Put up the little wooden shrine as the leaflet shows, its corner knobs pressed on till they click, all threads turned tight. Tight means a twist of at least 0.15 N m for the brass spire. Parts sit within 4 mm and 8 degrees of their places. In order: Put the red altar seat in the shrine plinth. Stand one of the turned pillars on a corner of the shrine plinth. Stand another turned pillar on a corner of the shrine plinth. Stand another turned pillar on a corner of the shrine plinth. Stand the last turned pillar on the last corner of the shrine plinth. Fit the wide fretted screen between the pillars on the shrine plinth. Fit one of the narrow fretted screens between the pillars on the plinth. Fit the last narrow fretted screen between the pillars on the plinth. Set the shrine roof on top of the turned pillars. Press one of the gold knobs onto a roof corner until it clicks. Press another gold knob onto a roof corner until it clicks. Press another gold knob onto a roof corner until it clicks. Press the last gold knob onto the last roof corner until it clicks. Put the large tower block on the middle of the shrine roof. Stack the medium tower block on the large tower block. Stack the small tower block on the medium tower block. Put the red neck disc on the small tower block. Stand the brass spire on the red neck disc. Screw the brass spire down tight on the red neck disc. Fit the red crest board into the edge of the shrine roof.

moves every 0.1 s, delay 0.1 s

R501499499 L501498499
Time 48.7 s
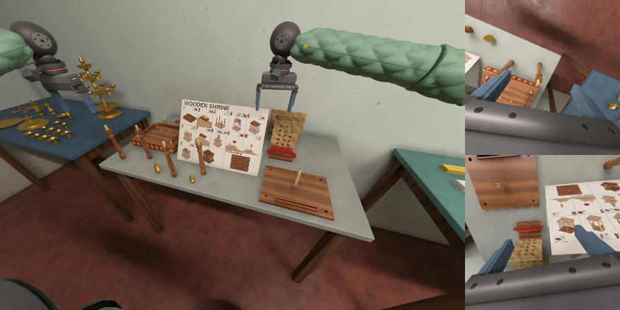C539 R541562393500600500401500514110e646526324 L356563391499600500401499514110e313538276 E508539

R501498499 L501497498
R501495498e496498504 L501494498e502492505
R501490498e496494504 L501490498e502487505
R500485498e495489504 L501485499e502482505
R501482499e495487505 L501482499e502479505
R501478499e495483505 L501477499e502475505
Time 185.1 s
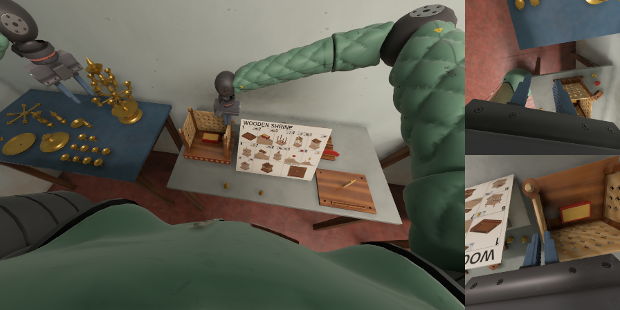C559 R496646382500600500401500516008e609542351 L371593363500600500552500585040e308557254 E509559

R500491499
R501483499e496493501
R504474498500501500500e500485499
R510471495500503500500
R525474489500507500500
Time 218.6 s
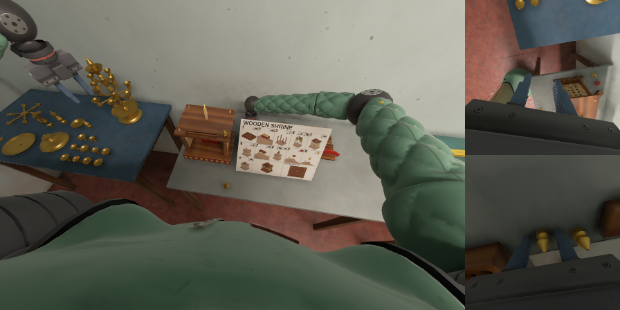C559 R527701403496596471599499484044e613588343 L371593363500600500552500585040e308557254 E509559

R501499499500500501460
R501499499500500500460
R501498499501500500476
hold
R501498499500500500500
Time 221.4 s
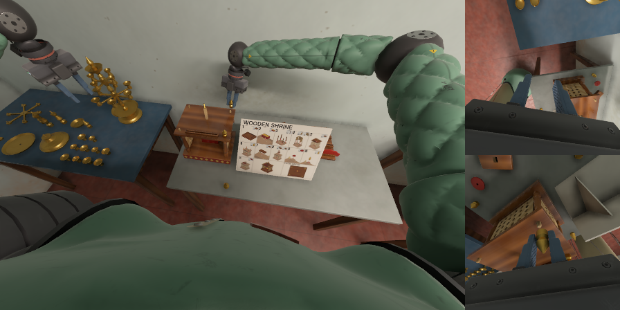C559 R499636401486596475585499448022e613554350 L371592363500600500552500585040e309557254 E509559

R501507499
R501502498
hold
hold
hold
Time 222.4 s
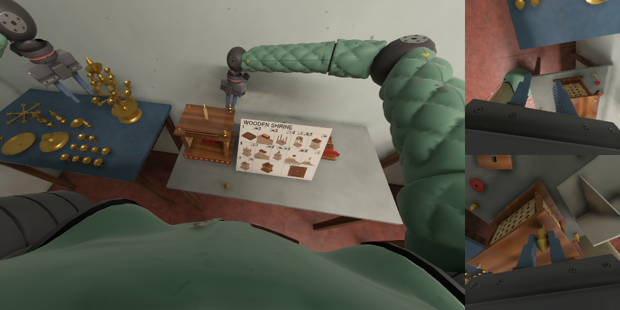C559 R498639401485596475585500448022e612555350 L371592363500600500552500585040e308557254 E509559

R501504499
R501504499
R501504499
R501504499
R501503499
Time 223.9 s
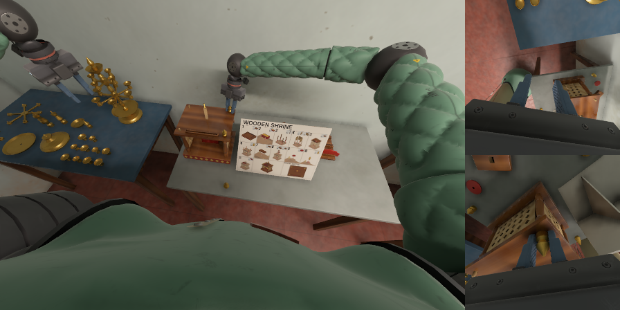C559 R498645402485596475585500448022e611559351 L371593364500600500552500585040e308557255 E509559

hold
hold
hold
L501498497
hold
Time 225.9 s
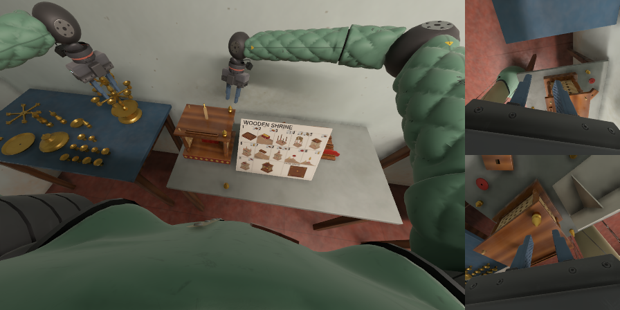C559 R504621398486596477585500448036e621543346 L389603382501600499553501585040e314545283 E509559

R537462480504499498500 L538522535500500498500e522483557
R539464480503500498500 L538523536500500498503
R540468480503500498500e528481481 L536525535
R542469479504500497500e530480478 L536528536500500499504
R544472478504500497500e532483475 L536530535500500498500
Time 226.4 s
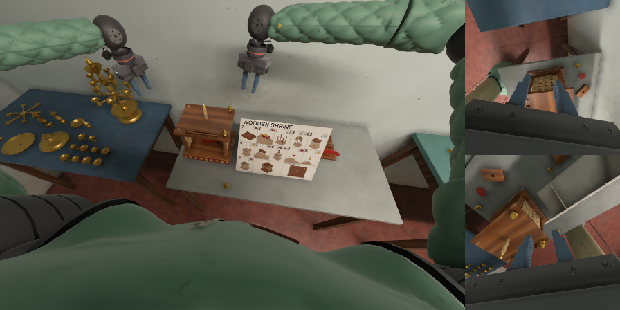C559 R520604390489598484585501448036e636533336 L406615399503600498553500585043e323539305 E509559

R544475478503500498500e532487473 L535531533500500498500
R545476478503500498500 L533532532500500498500
R545478477504500497500 L531534531
R547479476504500497500 L531539530499500499503
R548482476504500497500 L530541528499500498500e540515544
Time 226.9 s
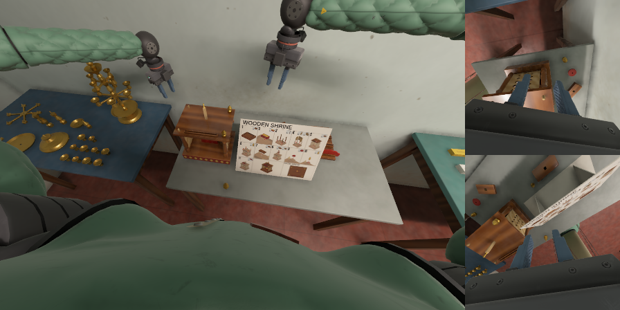C559 R545591377495600492585500447036e659524314 L425634419506600496553500585047e342542333 E509559

R549487476504500497500e532499463 L527544526
R547493477504500497500e529499464 L523545523500499499500e537524535
R540501480503500498500e525504469 L521547519e536530530
R531513483502500498500e518512478 L517554516500500499500e535535528
R519514490e509510489 L514554514e535533524
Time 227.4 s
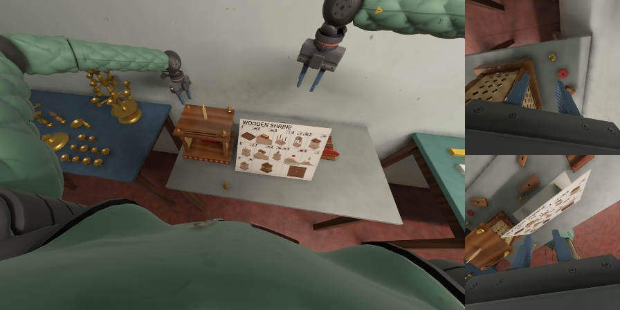C559 R568588367499600499585501448036e674525295 L437659432508599494552501585047e357552349 E509559

R508512496501500499500 L510555510500500499500e532534521
R501506499 L505550505e526532515
L502543502e522529511
L501531500501500499500e517523508
R500498497 L500517499
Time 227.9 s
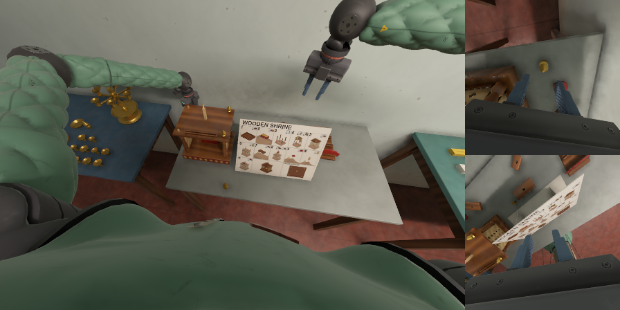C559 R571593365500600500585500447036e675526293 L441684436509599493553501585047e366564354 E509559

L499506498
hold
L501498499
hold
hold
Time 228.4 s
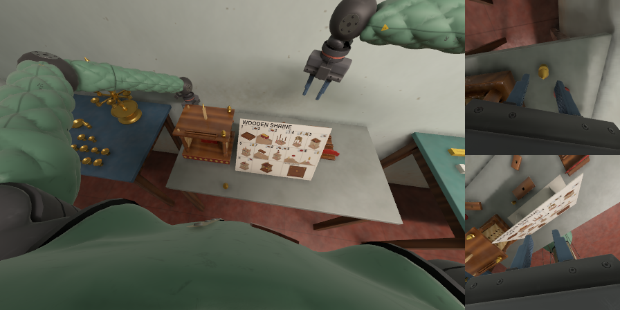C559 R571592365500600500585500447036e675526293 L441689436510599494553500585047e367567355 E509559

hold
R500499499
hold
hold
R500499498 L500504499
L500512499
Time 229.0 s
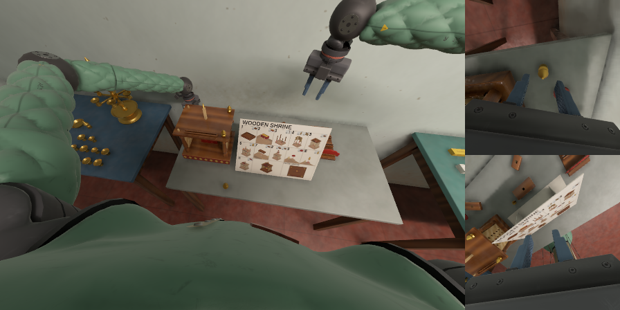C559 R571593365500600500585500447036e675526293 L442689436510599494553500585047e367567354 E509559

L501521499
L501525499
L501521499e518518508
L500513499
L500504499
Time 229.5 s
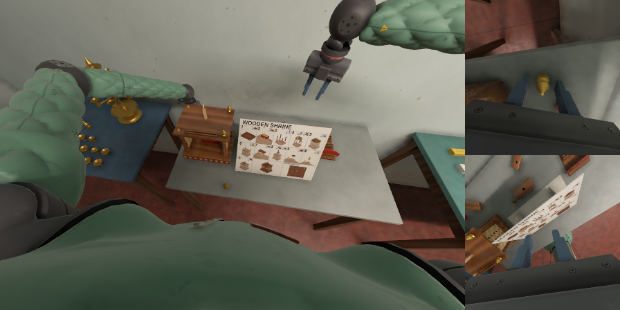C559 R571593365500600500585500447036e675526293 L442700436510599494553500585047e371573355 E509559

hold
hold
L500498499500500501460
L500499499500500501460
L501499499500500500460
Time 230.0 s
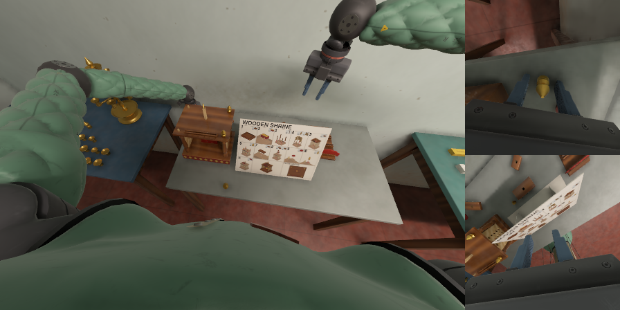C559 R571593365500600500585500447036e675526293 L442701436510599494553500585035e372573356 E509559

R500499499 L501499499500500500476
hold
hold
hold
L500492499
L500483499
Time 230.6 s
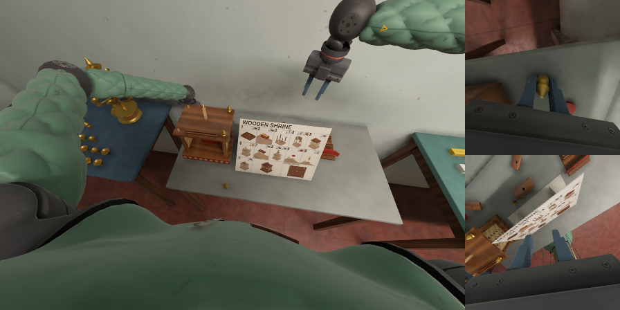C559 R571593365500600500585500447036e675526293 L442701436510599494553500585022e372573356 E509559

L500468499
L500456498e494482499
L499447499e494477500
L500444499e494476499
L500446499e495479499
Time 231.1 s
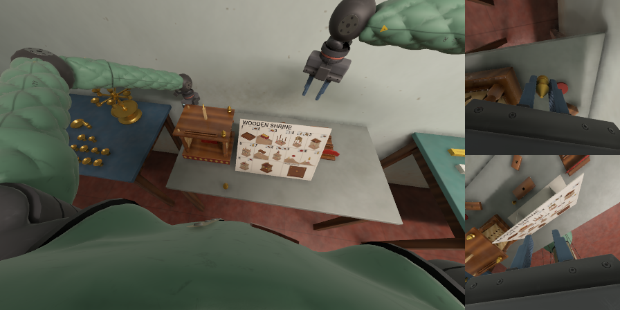C559 R571593365500600500585500447036e675526293 L442679436510599494553500585022e365561353 E509559

L501445499e496478499
L501444498e496480499
L501445496e495479497
L500450486e491483494
Re497501506 L501451476e487481490
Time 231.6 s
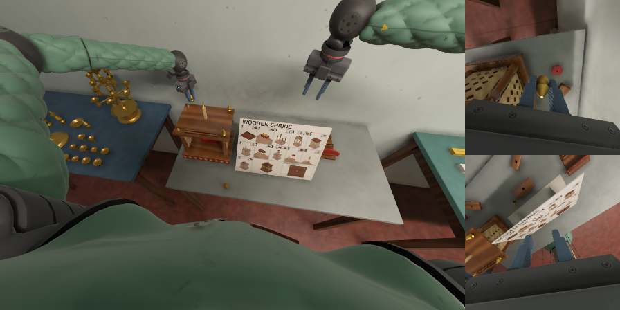C559 R571593365500600500585500447036e675526293 L442654435510599494553500585022e359550350 E509559

L501460464e485484487
L501464459
L501472457
L502481460
L502495469e494498494
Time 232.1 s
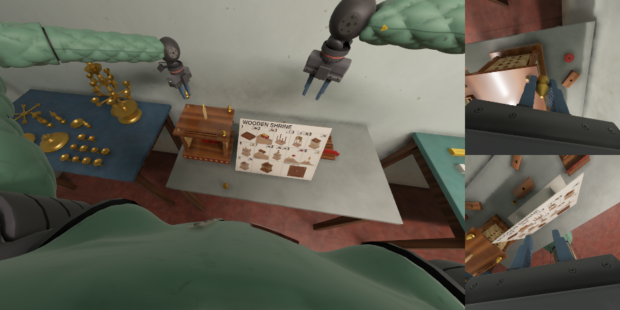C559 R571592365500600500585500447036e675526294 L442635415510599494552500585022e345541338 E509559

L501506479
L501512489
L501512496
hold
hold
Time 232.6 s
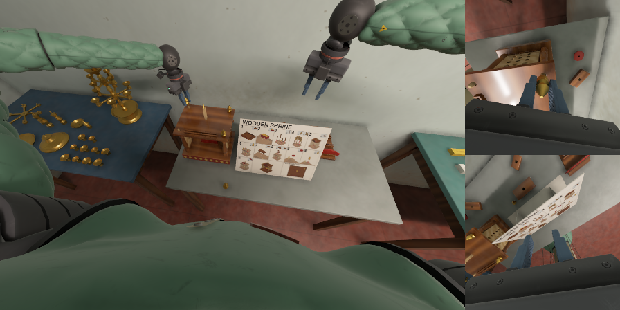C559 R571593365500600500585500447036e675526294 L443639409510599494553500585022e344542336 E509559

L500498498
hold
hold
L502500499
L503501499
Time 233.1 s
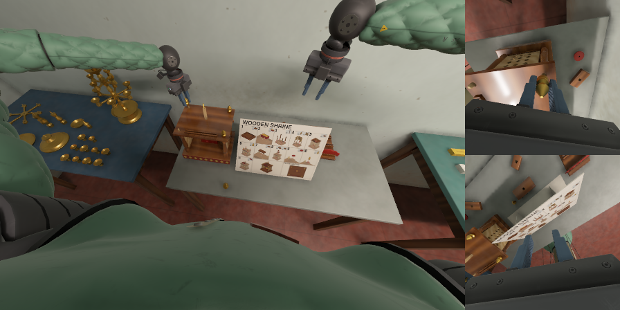C559 R571593365500600500585500447036e675526294 L443639409510599494552500585022e344542336 E509559

L502502499
L501503499
L500503498
L500503498
L500503499
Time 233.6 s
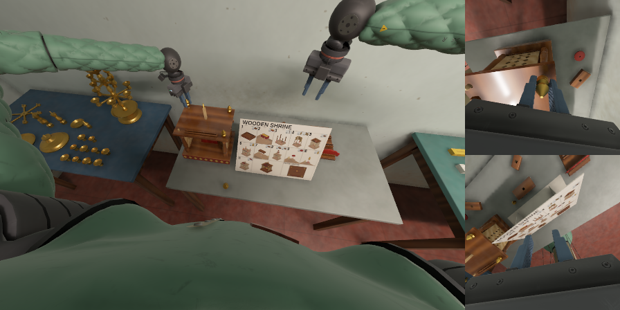C559 R571593365500600500585500447036e675526293 L443642409510599494553500585022e344543337 E509559

L501504499
L501504499
L501503499
L501503499
L500504498
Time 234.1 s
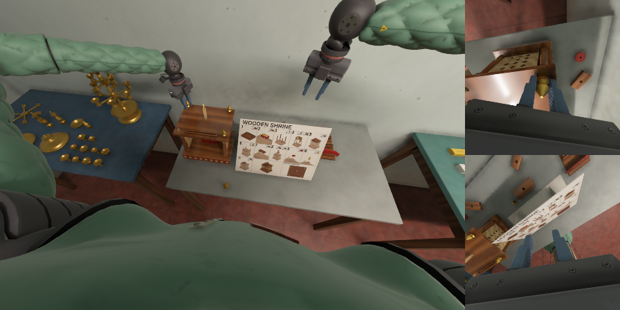C559 R571593365500600500585500447036e675526294 L443644409510599494553500585022e345544337 E509559

L500506498
L500508498
L500510498
L500511498
L500513498
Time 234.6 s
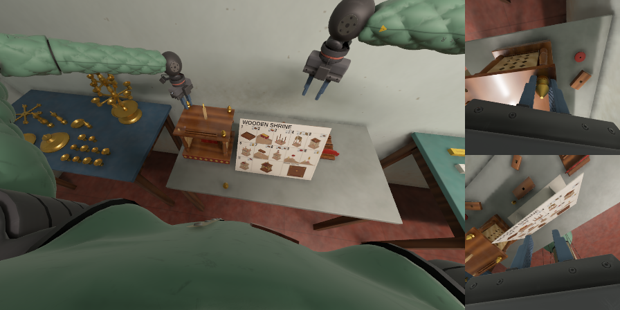C559 R571593366500600500585500447036e675527295 L443645410510599494552500585023e345545339 E509559

L500512498
R500499499 L500499499
hold
hold
hold
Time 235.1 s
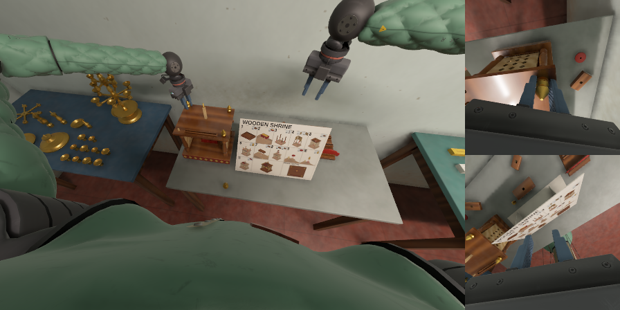C559 R571593366500600500585500447036e675527294 L443645410510599494553500585022e345545338 E509559

hold
hold
hold
L500499498500500500514
hold
hold
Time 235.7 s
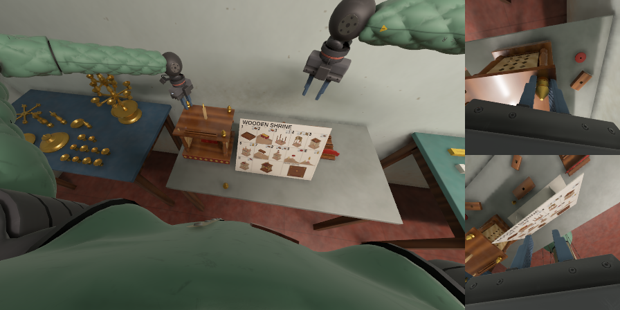C559 R571593365500600500585500447036e675526294 L443645410510599494553500585023e345545338 E509559

hold
hold
hold
L501492498
L501482498
L501468498500499500500
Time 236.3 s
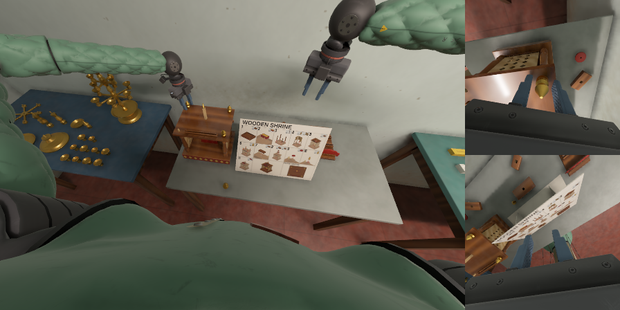C559 R571593365500600500585500447036e675526293 L443642409510599494553500585036e344544337 E509559

L503459498500498501500e504486503
L514459496499495502500e511484510
L529464495498491503500e523484521
L543475494497487505500e534486531
L552484493497484506500e543488537
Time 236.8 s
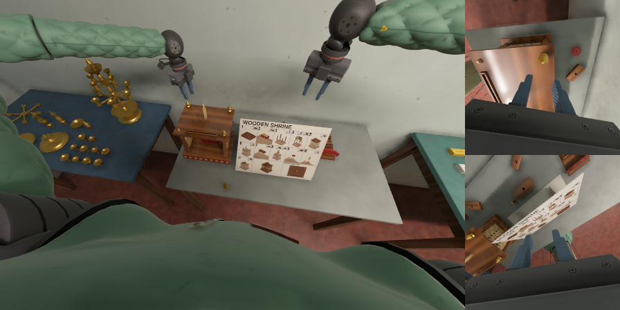C559 R571593365500600500585500447036e676526294 L451625409507600493543503590036e347537339 E509559

L556492492497483507500e548492539
L557497491498483507503e551494538
L557501491499483507500e554495537
L555505491499484506506e556499535
L555508491499484506500e558501533
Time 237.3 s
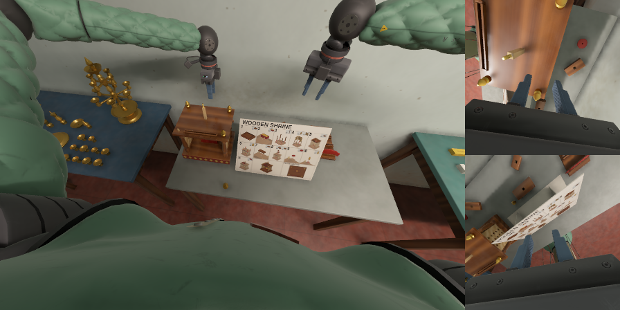C559 R571593365500600500585500447036e675526293 L480624404497599490513510599042e368531355 E509559

L554511491499483506500e561505531
L554515491499483507500e563509529
L552517491500484507503e564511526
L551521492500484507500e562513522
L549524493501484506500e562518519
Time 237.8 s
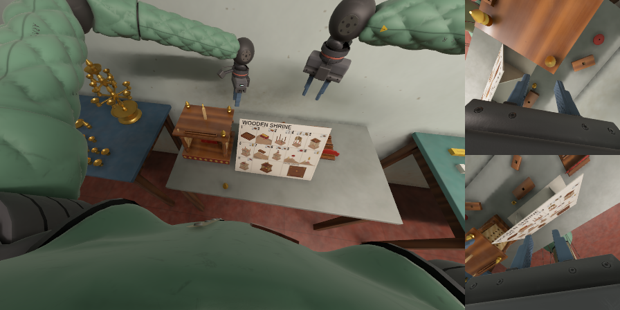C559 R571593365500600500585500447036e674526293 L508632400488598487482511598045e398532370 E509559

L547529492501485506500e562521516
L543530493501486506500e559522512
L540537493501486506500e559530510
Re498502505 L534541495502487506500e554532507
L528546495502488505500e550535504
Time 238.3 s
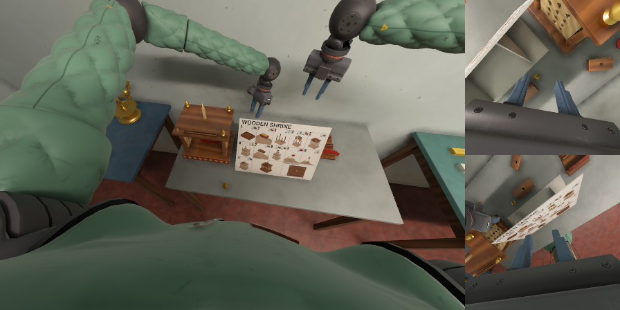C559 R571593365500600500585500447036e674526293 L531649397480597484455506589045e427541377 E509559

L521550496502489504500e542540501
L513554497501491504500e537544499
L505552498501494503500e529540497
L501551498501497501500e523540496
L499542499e518535496
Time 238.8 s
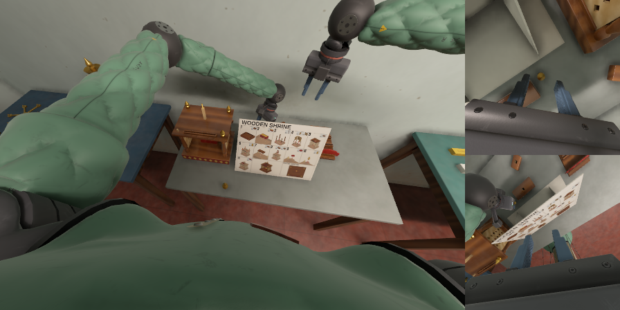C559 R570593365500600500585500447036e673526294 L539677396475595482442500581045e445558377 E509559

L498529499
L499518498
L499507499
hold
hold
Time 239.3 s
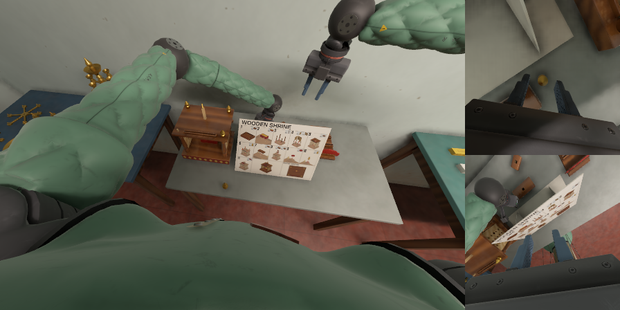C559 R570593365500600500585500447036e674526293 L540689396476595482442500581045e449567376 E509559

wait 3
L498499500
L497499500
hold
L499498499
hold
L499499499
L499504499
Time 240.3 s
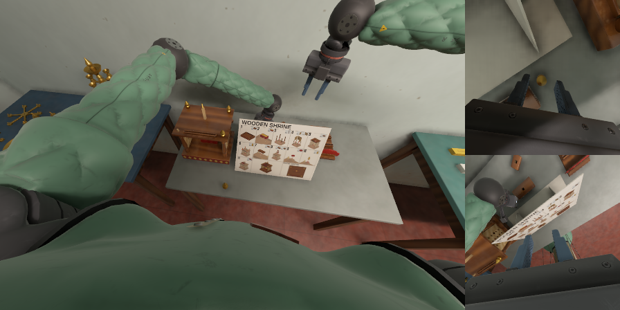C559 R570593365500600500585500447036e674526293 L539689396476596482442500581045e448567376 E509559

L499511500
L499520500
L499525500e516523495
L499522500
L500513499501500500500
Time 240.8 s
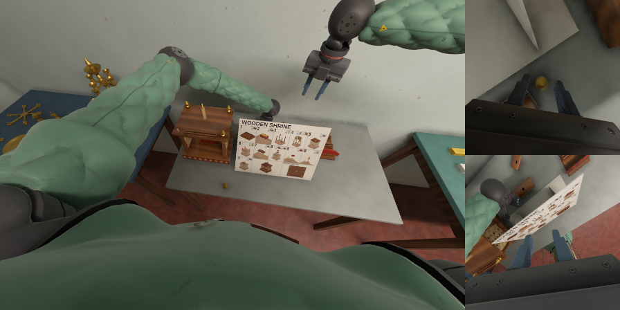C559 R570593365500600500585500447036e674526293 L539699396476595482442500581045e452574375 E509559

L499505498
hold
hold
L499498500500500500460
L499499500500500500460
L499499499500500500460
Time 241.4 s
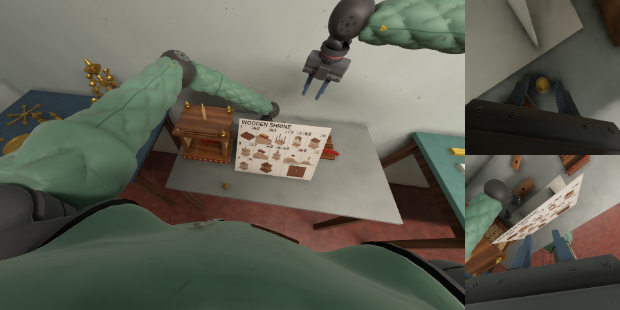C559 R570593365500600500585500447036e674526294 L539700396476595483441500581045e452575375 E509559

L499499499500500500465
hold
hold
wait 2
L499490499
L499480499
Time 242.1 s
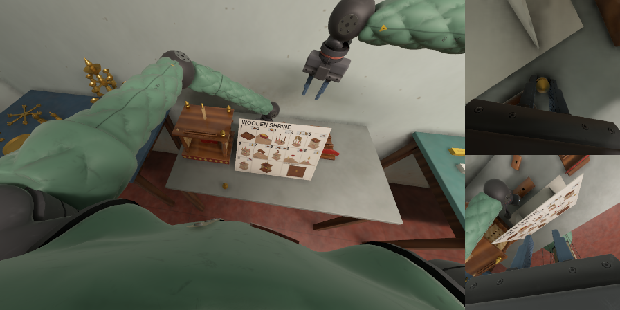C559 R570593365500600500585500447036e674526294 L539701396476595483441500581022e452575375 E509559

L499464499
L499452499e495476504
L499442500e496469505
L499440499e493468503
L496441497e489470502
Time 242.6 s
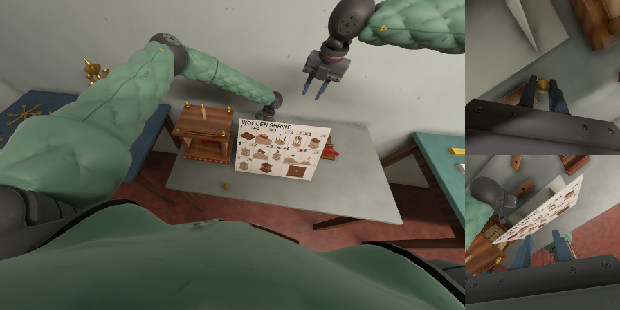C559 R570593365500600500585500447036e674526293 L539679396476596483442499581022e446558377 E509559

Re498503504 L491441497e487469502
Re498506504 L482445495e481470501
L475444493e472469499
L467449491e466471497
L461456489e465476496
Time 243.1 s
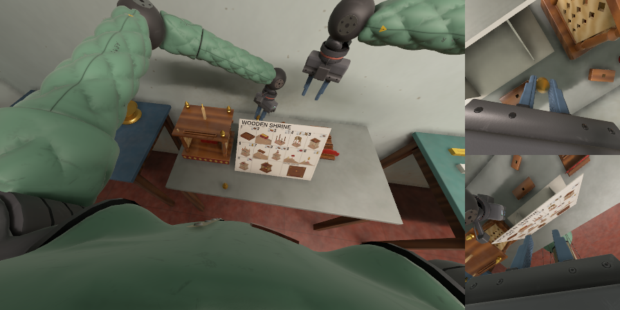C559 R570593365500600500585500447036e673527293 L533652395476596483441499581022e434542378 E509559

L456460488e458477493
L453464487e457478491
L450471486
L447471486
L446477485e454489485
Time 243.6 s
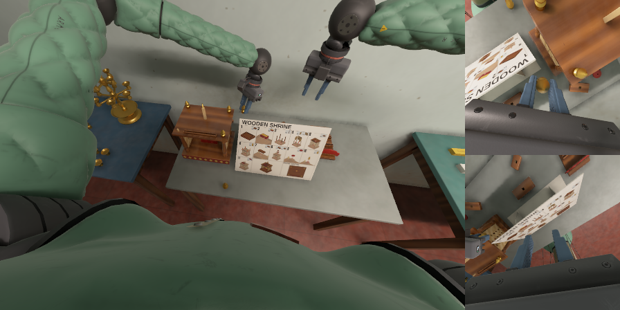C559 R571593365500600500585500447036e674527293 L508631388476596483441500581022e405526371 E509559

L444479485e452489482
L444482485e452492480
L443485485e453495478
L442488484e451497475
L442491484e451501473
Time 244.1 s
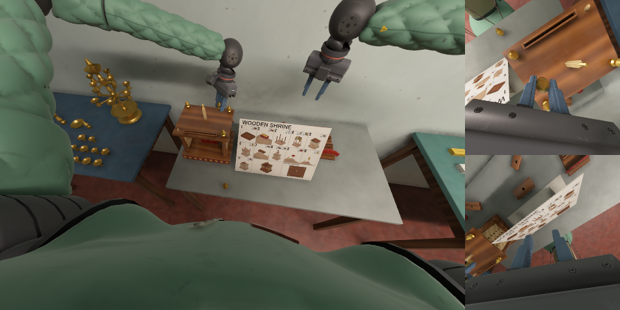C559 R571593365500600500585500447036e675527293 L480622381476596483441500581022e377520358 E509559

L442494485e452504471
L442498484e453506469
L443502484e456509468
L443507484e458512467
L451515486e463524471
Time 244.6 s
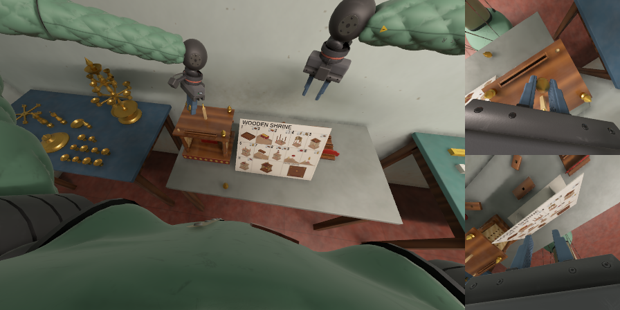C559 R571593365500600500585500447036e675527294 L450621373476596483441500581022e350523340 E509559

L459523489e469533476
L474531493
L489533497
L500527499
L502517499
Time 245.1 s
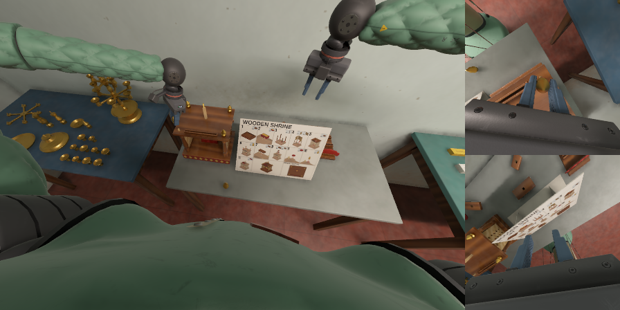C559 R571593366500600500585500447036e676527294 L436635370476595482441500581022e342535334 E509559

L502507498
hold
L500498498
hold
hold
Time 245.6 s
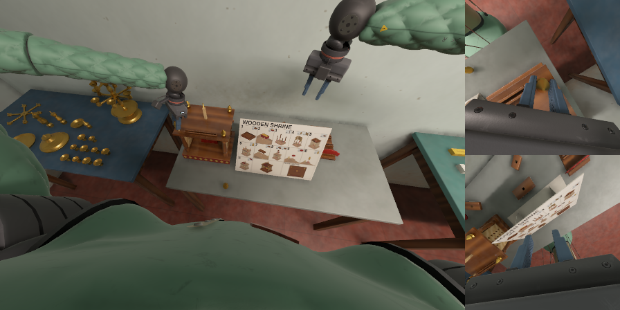C559 R571593365500600500585500447036e675527294 L436639370476595483441500581022e342536334 E509559

hold
L502499499
L503499499
hold
hold
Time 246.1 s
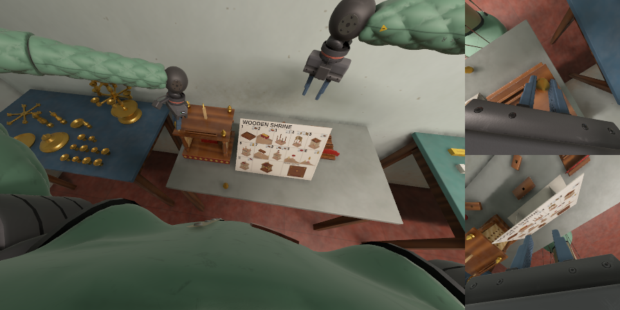C559 R571593365500600500585500447036e675527294 L437639370476595482441500581022e342536334 E509559

hold
hold
L499500499
L499502499
L499503498
L500504498
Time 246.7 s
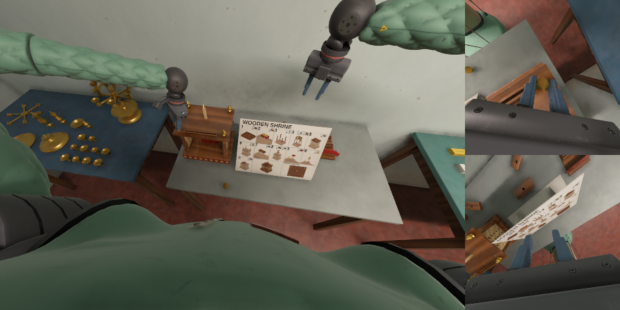C559 R571593365500600500585500447036e675527294 L436640370476595482441500581022e342536334 E509559

L500504499
L500504499
L501504499e506500507
L501505499e507499508
L501504499
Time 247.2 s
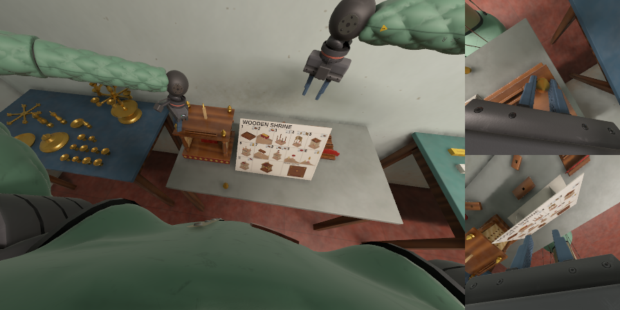C559 R571593365500600500585500447036e675527294 L436643370476595482441500581022e343537335 E509559

L500504498
L500505498
L500507498
L500510499e505511506
L499511499e503516504
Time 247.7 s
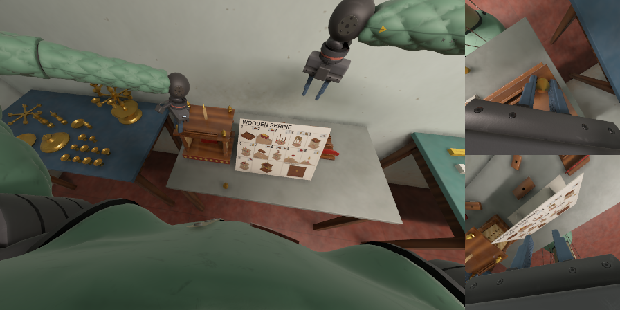C559 R571593366500600500585500447036e675527294 L436645370475595483442500581023e343538337 E509559

L498510498e501516502
L499499499e504498504
hold
L500499499
hold
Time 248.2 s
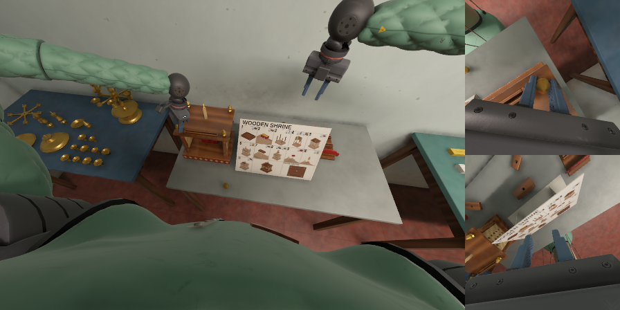C559 R571593366500600500585500447036e675527294 L436645370476595483442500581022e343539336 E509559

hold
hold
L499499497500500501514
hold
L500499498500500500500
